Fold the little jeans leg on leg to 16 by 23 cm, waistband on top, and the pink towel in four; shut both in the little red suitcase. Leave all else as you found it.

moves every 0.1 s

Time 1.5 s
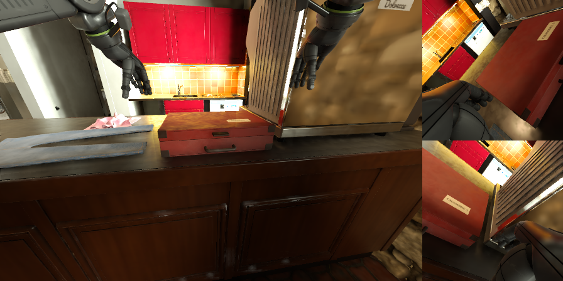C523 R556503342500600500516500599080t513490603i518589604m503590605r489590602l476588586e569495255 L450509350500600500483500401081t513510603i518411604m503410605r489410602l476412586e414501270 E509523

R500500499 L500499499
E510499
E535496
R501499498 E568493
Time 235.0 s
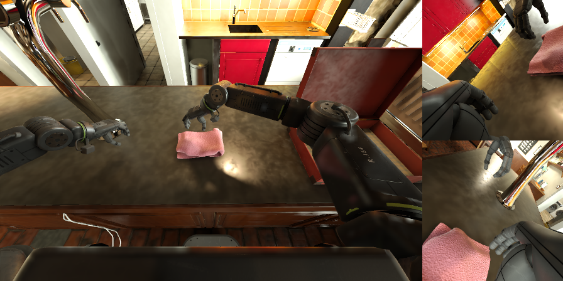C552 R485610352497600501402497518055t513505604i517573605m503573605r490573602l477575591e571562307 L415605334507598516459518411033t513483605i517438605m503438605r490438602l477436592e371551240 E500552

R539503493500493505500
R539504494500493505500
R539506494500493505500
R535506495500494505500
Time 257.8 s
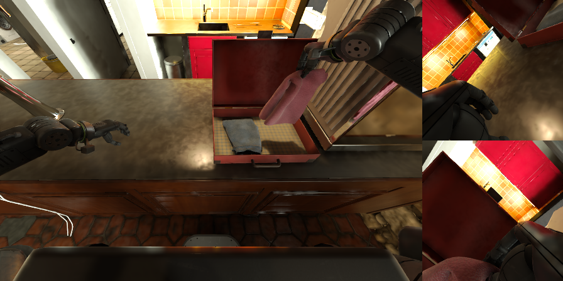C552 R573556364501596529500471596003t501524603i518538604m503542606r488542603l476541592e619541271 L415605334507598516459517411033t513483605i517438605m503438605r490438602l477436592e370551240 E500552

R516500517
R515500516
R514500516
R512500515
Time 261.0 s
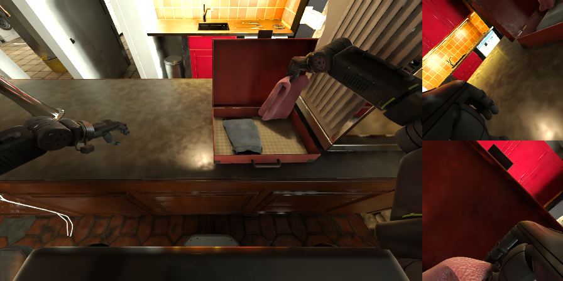C552 R583577394500596530500470596003t501524603i518538604m503542606r488542603l476541592e607548287 L415605334507598516459517411033t513483605i517438605m503438605r490438602l477436592e370551240 E500552

R500502502
R500506504
R500509504
R501511502
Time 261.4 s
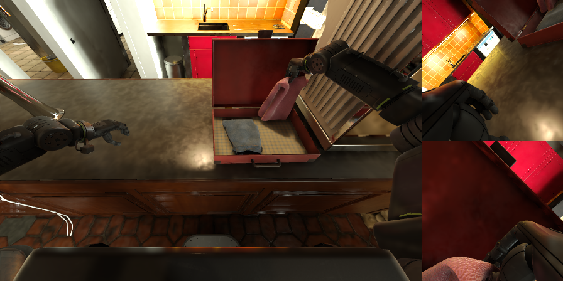C552 R583579396500596529500471596003t501524603i518538604m503542606r488542603l476541592e606549289 L415605334507598516459517411033t513483605i517438605m503438605r490438602l477436592e370551240 E500552

R501509496
R501507490e505499495
R501504486
R501502485
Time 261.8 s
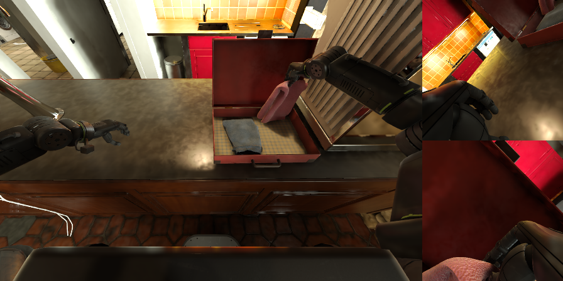C552 R583582393500595530500470595003t501524603i518538604m503542606r488542603l476541592e608549287 L415605334507598516459517411033t513483605i517438605m503438605r490438602l477436592e370551240 E500552

R500502485
R500503485499500500500
R500504485
R500504484
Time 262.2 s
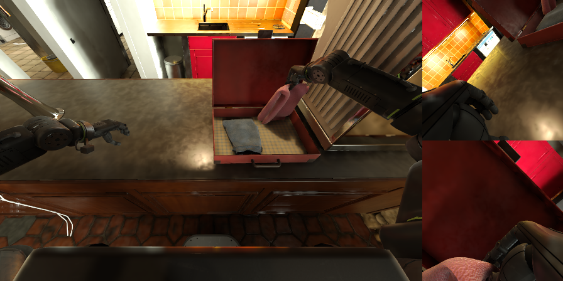C552 R583583389500596529500471596003t501524603i518537604m503542606r488542603l476541592e611549283 L415605334507598516459517411033t513483605i517438605m503438605r490438602l477436592e370551240 E500552

R500504483
R501505482
R501506482499500500500
R500507482
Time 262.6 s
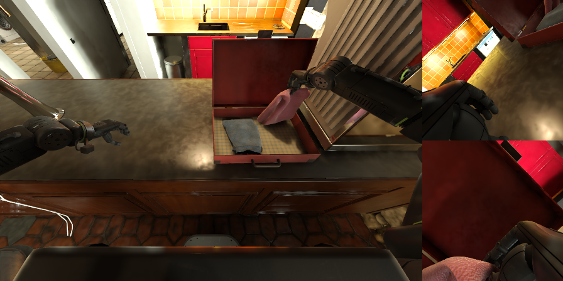C552 R583585383500596529500471596003t501524603i518537604m503542606r488542603l476541592e614550279 L415605334507598516459517411033t513483605i517438605m503438605r490438602l477436592e370551240 E500552

R500507481
R500508481499500500500
R501508481
R500509481498500500500
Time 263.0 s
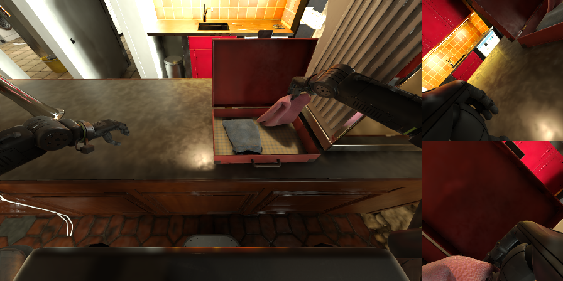C552 R583588377500596528500472596003t501524603i518537604m503542606r488542603l476541592e617551275 L415605334507598516459517411033t513483605i517438605m503438605r490438602l477436592e370551240 E500552

R500510480
R500511480
R501511480499501501500
R501511481
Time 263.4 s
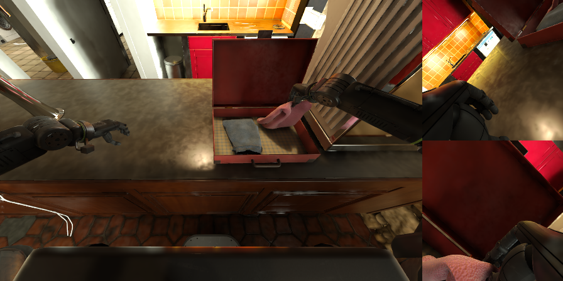C552 R583592370500596527500473596003t501524603i518537604m503542606r488542603l476541592e620553270 L415605334507598516459517411033t513483605i517438605m503438605r490438602l477436592e370551240 E500552

R500511481498500500500
R500512480
R500513481498500500500
R500514481
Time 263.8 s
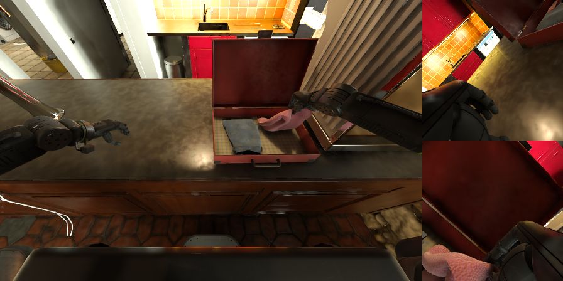C552 R583597364500597525500475597003t501524603i518537604m503542606r488542603l476541592e622554266 L415605334507598516459517411033t513483605i517438605m503438605r490438602l477436592e370551240 E500552

R500514481498500500500
R500514481
R501514481498500500500
R500515482
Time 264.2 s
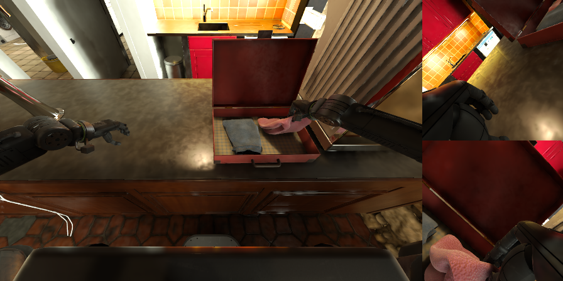C552 R583602358500597524500476597003t501524603i518537604m503542606r488542603l476541592e624555262 L415605334507598516459517411033t513483605i517438605m503438605r490438602l477436592e370551240 E500552

R500515482498500501500
R500516483498500500500
R500515483497500500500
R500515484
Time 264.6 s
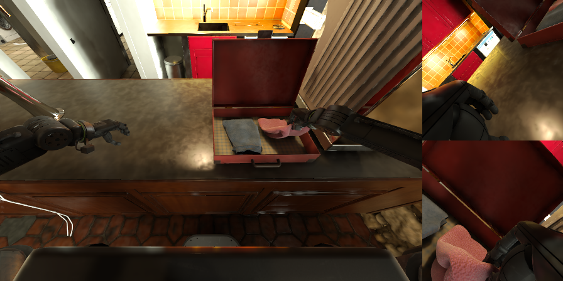C552 R583607352500598521500479598003t501524603i518537604m503542606r488542603l476541592e625556258 L415605334507598516459517411033t513483605i517438605m503438605r490438602l477436592e370551240 E500552

R500516484497500500500
R501516484
R500516485498500500500
R500516485498500500500
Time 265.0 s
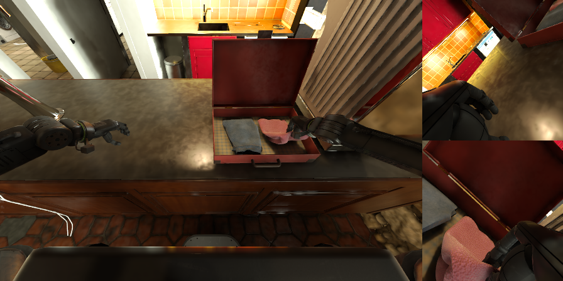C552 R583613347500598519500481598003t501524603i518537604m503542606r488542603l476541592e626557256 L415605334507598516459517411033t513483605i517438605m503438605r490438602l477436592e370551240 E500552

R500517486497500500500
R501517487
R500516488498500500500
R500516488498500500500
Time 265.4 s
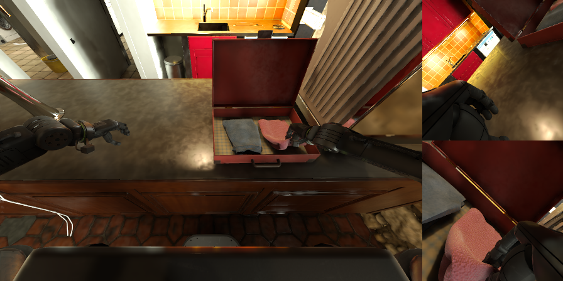C552 R583619343500599516500484599003t501524603i518537604m503542606r488542603l476541592e626558254 L415605334507598516459517411033t513483605i517438605m503438605r490438602l477436592e370551240 E500552

R500515488497500500500e500499500
R500516489
R500515490497500500500
R500515491
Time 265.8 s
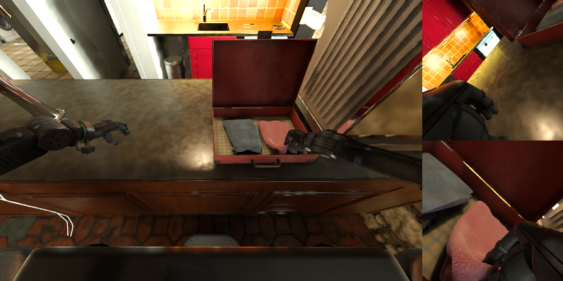C552 R583625340500599513500487599003t501524603i518537604m503542606r488542603l477541592e626558254 L415605334507598516459517411033t513483605i517438605m503438605r490438602l477436592e370551240 E500552

R500510494498500500500
R500505496
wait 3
Rt517547475i497480487m502485492r502492496
Rt514537484i498489494m501493496r501499498l498505501
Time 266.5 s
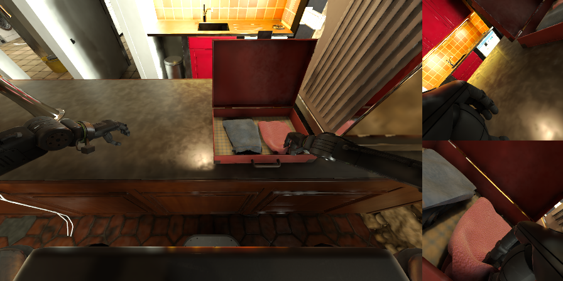C552 R583627339500599512500488599003t501523604i518537604m503542606r488542603l477541592e626559254 L415605334507598516459517411033t513483605i517438605m503438605r490438602l477436592e370551240 E500552

Rt512514497i500512502m500510499r500511500l498513501
Rt511494501i501524502m500517500r500516500l500522500
Rt512490501i500523501m501520500r501516499l501517500
Rt509488501i499519498m501516499r502511498
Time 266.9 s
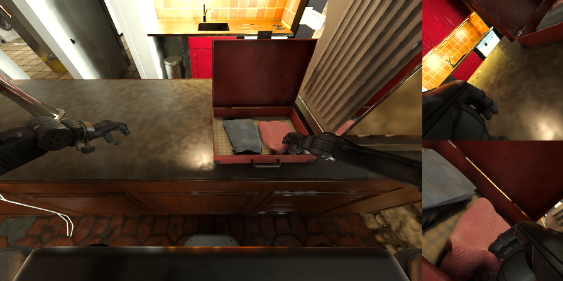C552 R583627339500599512500488599017t509524604i518553606m503554606r488554603l475557593e626559254 L415605334507598516459517411033t513483605i517438605m503438605r490438602l477436592e370551240 E500552

Rt504493500i499508499m500507499r501507499l501505499
Rt500499500i500501500m500501500
R500499500
hold
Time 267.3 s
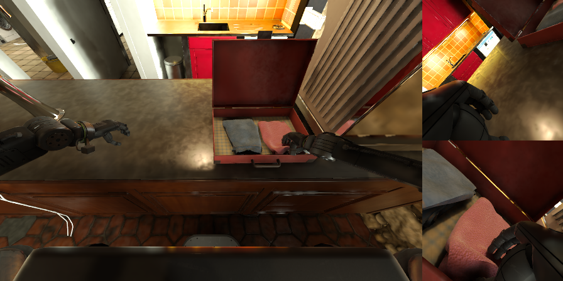C552 R583627339500599512500488599037t514515604i518564605m503564605r489563602l477564592e626559254 L415605334507598516459517411033t513483605i517438605m503438605r490438602l477436592e370551240 E500552

Rt499501500i500499500m500499500
hold
R500499500
hold
hold
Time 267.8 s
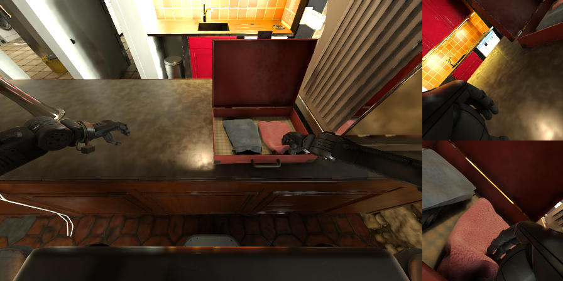C552 R583627339500599512500488599034t513516605i518563605m504563605r489563602l477565592e626559254 L415605334507598516459517411033t513483605i517438605m503438605r490438602l477436592e370551240 E500552

R500499500
hold
R500499500
R500498500
R500494500
R501489499501500500500
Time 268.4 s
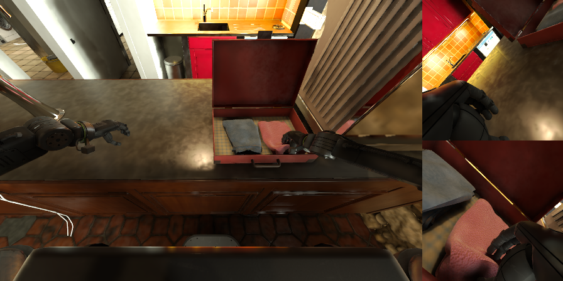C552 R583626340500599512500488599034t513516605i518563605m504563605r489563602l477565592e626559254 L415605334507598516459517411033t513483605i517438605m503438605r490438602l477436592e370551240 E500552

R501482499
R500476499
R500472500501500500500
R500471500501500500500
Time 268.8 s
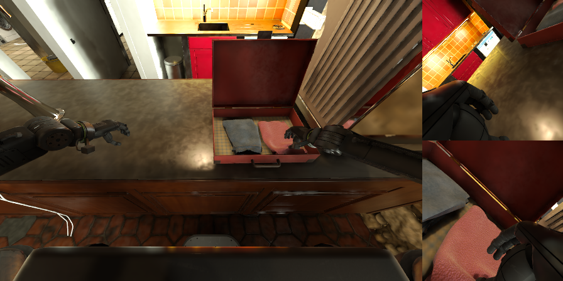C552 R583618340500599513500487599034t513516605i518563605m504563605r489563602l477565592e627557252 L415605334507598516459517411033t513483605i517438605m503438605r490438602l477436592e370551240 E500552

R500471501502500500500
R500471502503500500500
R500472503503500500500
R501472505504500500500
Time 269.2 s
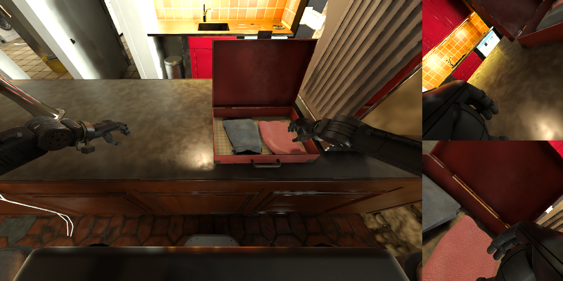C552 R583608341500599516500484599034t513516605i518563605m504563605r489563602l477565592e627555251 L415605334507598516459517411033t513483605i517438605m503438605r490438602l477436592e370551240 E500552

R502473506504500500500
R502472508504500500500
R502473509503500500500
R502473510503500500500
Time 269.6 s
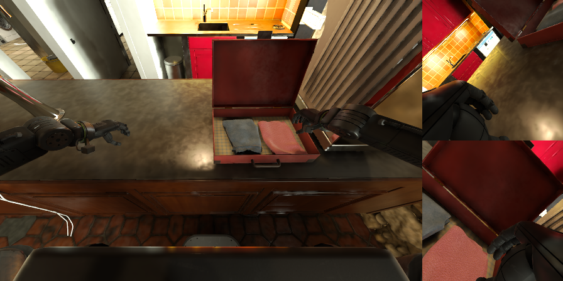C552 R584599344500598520500480598034t513516605i518563605m504563605r489563602l477565592e627553250 L415605334507598516459517411033t513483605i517438605m503438605r490438602l477436592e370551240 E500552

R502476510503500500500
R502479509503500500500
R502483507503500500500
R502487505
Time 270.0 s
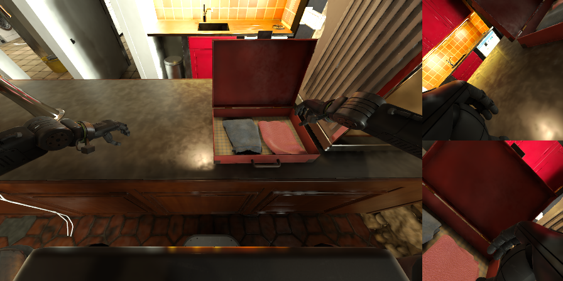C552 R585592348500597524500476597034t513516605i518563605m504563605r489563602l477565592e627552251 L415605334507598516459517411033t513483605i517438605m503438605r490438602l477436592e370551240 E500552

R501492503
hold
hold
hold
B501500500
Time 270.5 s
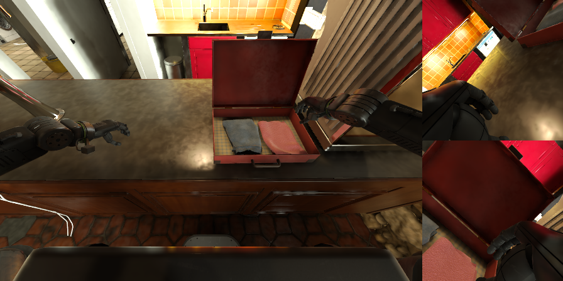C552 R585591348500597524500476597034t513516605i518563605m504563605r489563602l477565592e627552252 L415605334507598516459517411033t513483605i517438605m503438605r490438602l477436592e370551240 E500552

B508500500
B521500501
B534500501
B540501501
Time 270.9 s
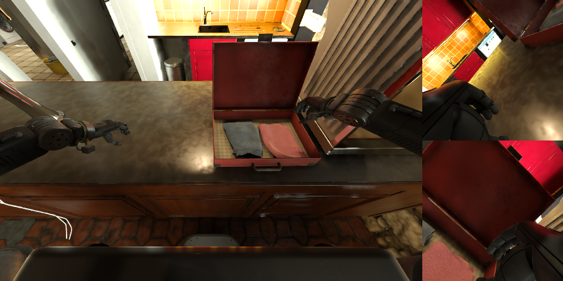C552 R585590349500597525500475597034t513516605i518563605m504563605r489563602l477565592e627552255 L415605335507598517459518411033t513483605i517438605m503438605r490438602l477436592e370552243 E500552

B538501501
B528500501
B514500501
hold
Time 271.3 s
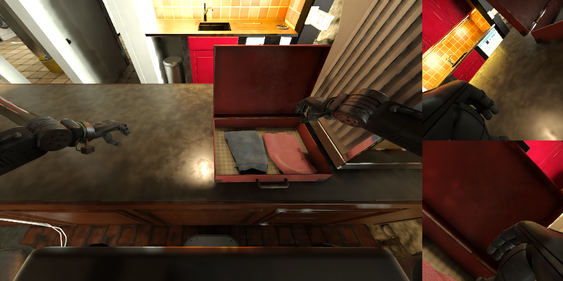C553 R585591347500597523500477597034t513516605i518563605m504563605r489563602l477565592e627552248 L415606332507599515459517410033t513483605i517438605m503438605r490438602l477436592e370551236 E500552

hold
hold
hold
hold
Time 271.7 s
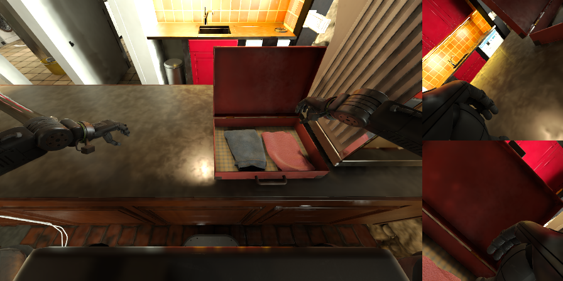C552 R585590349500597524500476597034t513516605i518563605m504563605r489563602l477565592e627552254 L415605334507598516459518411033t513483605i517438605m503438605r490438602l477436592e370552242 E500552

hold
hold
hold
hold
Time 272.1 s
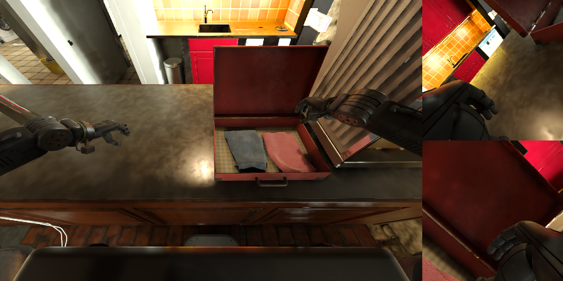C552 R585591348500597524500476597034t513516605i518563605m504563605r489563602l477565592e627552252 L415605334507598516459518411033t513483605i517438605m503438605r490438602l477436592e370551240 E500552

hold
hold
hold
R497491500t500504500i500496500m500496500r500496500l500496500
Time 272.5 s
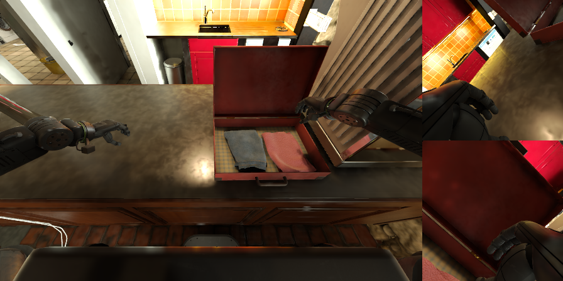C552 R585591349500597524500476597034t513516605i518563605m504563605r489563602l477565592e627552252 L415605334507598516459517411033t513483605i517438605m503438605r490438602l477436592e370551240 E500552

R494482500501500500500t501511498i500494499m500497499
R490469504502500500500t500502500i500498500m500498500r500498500l500498500
R487462508502500500500t500508498i500496499m500497499r500499500l500499500
R484457512502500500500t501519494i499490497m500493498r500499500
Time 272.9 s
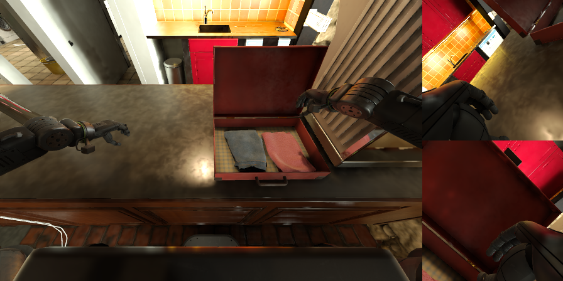C552 R582582350500597525500475597024t513522604i518559605m504559605r489560602l477561592e626551255 L415605334507598516459518411033t513483605i517438605m503438605r490438602l477436592e370551240 E500552

R483456514502500500500t500503500i500498500m500499500
R483457515503500500500t500492502i500503501
R484459516
R484461517503500500500
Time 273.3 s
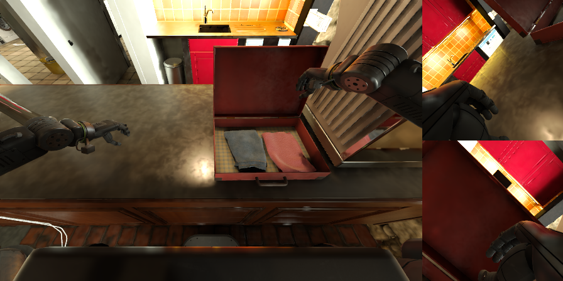C552 R576568356500596528500472596022t513523604i518557605m504558605r489559602l477561592e623548263 L415605334507598516459517411033t513483605i517438605m503438605r490438602l477436592e370551240 E500552

R484462519e487486526
R483464520502500500500
R483465521502500500500
R483465523
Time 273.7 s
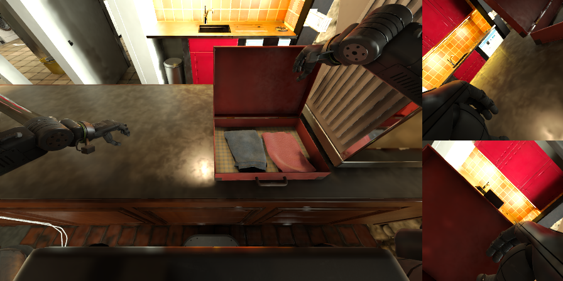C552 R571557362500596529500471596026t513520604i518558605m504558605r489559602l477561592e618544273 L415605334507598516459517411033t513483605i517438605m503438605r490438602l477436592e370551240 E500552

R482464525
R482464528500500500500
R481466531499500500500e468477532
R482469534e466473529
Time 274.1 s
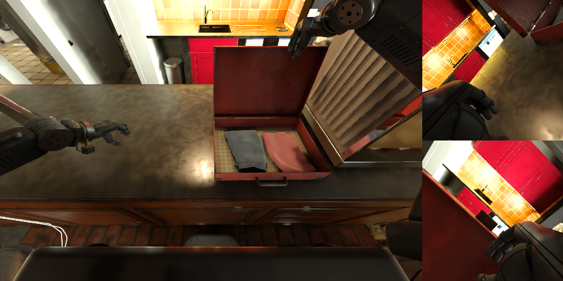C552 R564543373500596529500471596026t513520604i518558605m504558605r489559602l477561592e609538284 L415605334507598516459517411033t513483605i517438605m503438605r490438602l477436592e370551240 E500552

R483473535499501500500e464475527
R485481537e463482526
R488489538499500500500
R490496540499500500500
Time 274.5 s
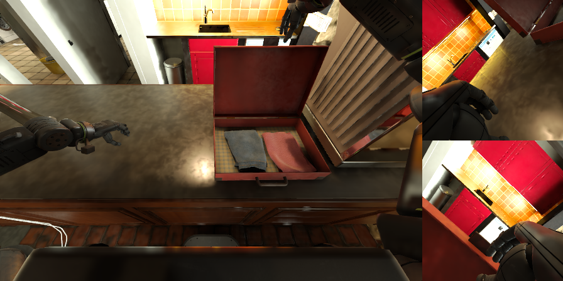C552 R559536386500596526500474596026t513520604i518558605m504558605r489559602l477561592e597530293 L415605334507598516459517411033t513483605i517438605m503438605r490438602l477436592e371551240 E500552

R492500542498500500500
R494503540498500500500
R495505536
R497506528499501499500
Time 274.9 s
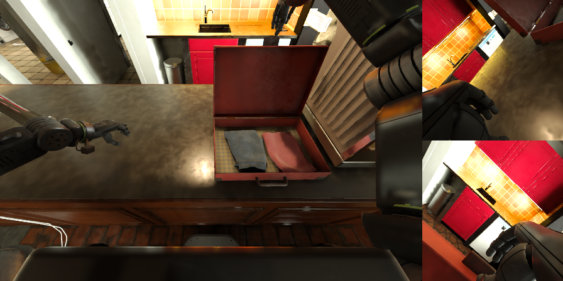C552 R556536398499597523500477597026t513520604i518558605m504558605r489559602l477561592e580528301 L415605334507598516459517411033t513483605i517438605m503438605r490438602l477436592e370551240 E500552

R499506520
R501504511
hold
R502501500501500500500
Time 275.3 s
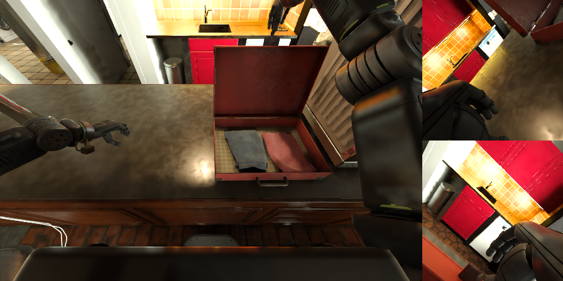C552 R555538405500598522500478598026t513520604i518558605m504558605r489559602l477561592e571528304 L415605333507598516459517411033t513483605i517438605m503438605r490438602l477436592e371551239 E500552

hold
hold
hold
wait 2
R502500497
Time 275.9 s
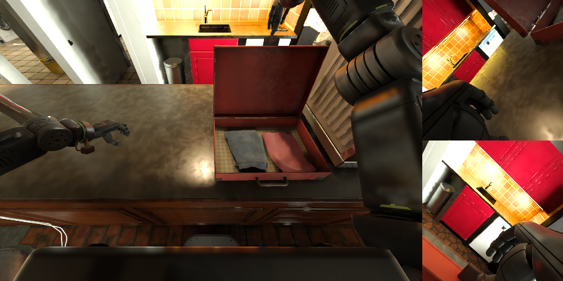C552 R555538406500597522500478597026t513520604i518558605m504558605r489559602l477561592e571528304 L415605334507598516459517411033t513483605i517438605m503438605r490438602l477436592e371551240 E500552

hold
hold
hold
hold
R501502498
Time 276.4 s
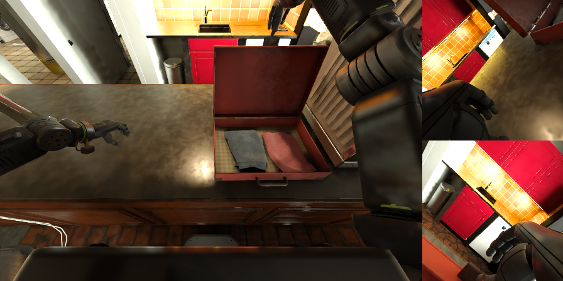C552 R556538406500597522500478597026t513520604i518558605m504558605r489559602l477561592e571528304 L415605334507598516459517411033t513483605i517438605m503438605r490438602l477436592e371551240 E500552

R501505498
R502509499
R501512499
R501513499
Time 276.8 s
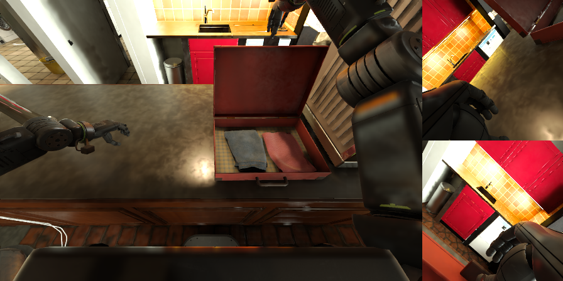C552 R556541406500597522500478597026t513520604i518558605m504558605r489559602l477561592e573529305 L415605334507598516459517411033t513483605i517438605m503438605r490438602l477436592e371551240 E500552

R501514499
R502512499
R502511499
R501508499
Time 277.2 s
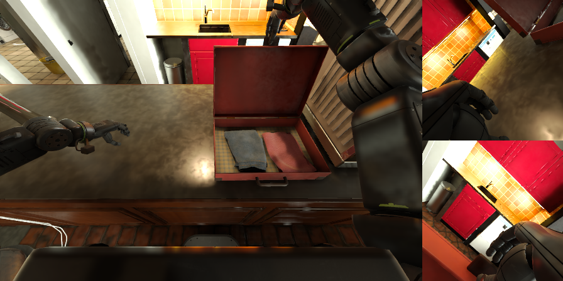C552 R556545406500597523500477597026t513520604i518558605m504558605r489559602l477561592e575532305 L415605334507598516459517411033t513483605i517438605m503438605r490438602l477436592e371551240 E500552

R501506499
hold
Rt500499500
hold
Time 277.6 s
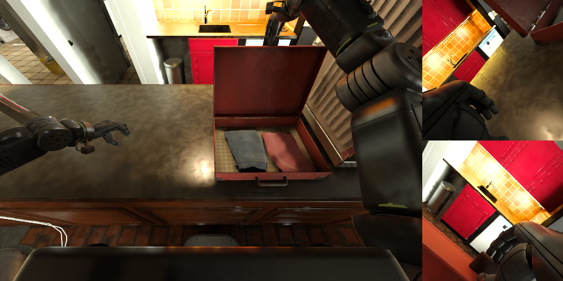C552 R556546407500597523500477597024t513521604i518558605m504558605r489559602l477561592e575533305 L415605334507598516459518411033t513483605i517438605m503438605r490438602l477436592e371551240 E500552

hold
R501504499t500503500i500496500m500496500r500495500l500495500
hold
Ri500496500m500495500r500495500l500495500
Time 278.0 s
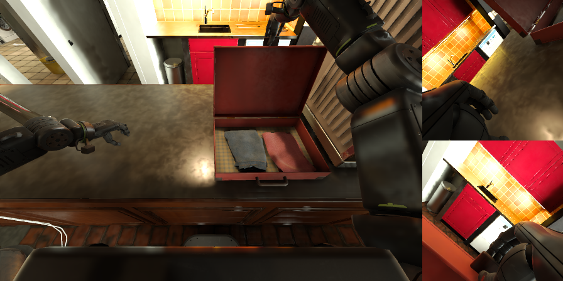C552 R556547406500597523500477597017t513525604i518555605m504555605r489555602l477557592e575533305 L415605334507598516459518411033t513483605i517438605m503438605r490438602l477436592e371551240 E500552

Rt500502501i500496500m500496500r500497500l500497500
Rl500498500
R501501498t500497501i500501500m499500500
R502500494501500500500t500501499i500499499m500499499r500495500l500495500
